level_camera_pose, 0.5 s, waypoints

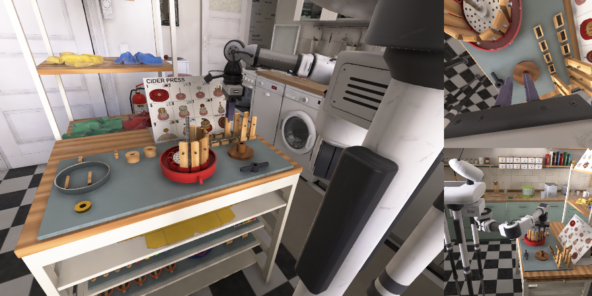R 43 283 749, -1 100 0, -21 0 98, 24. Base. Camera 477, 3 49 87, 100 -5 0
R511571437499600500479500598024 B500500500

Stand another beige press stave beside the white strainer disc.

R512581488500600500456500590027
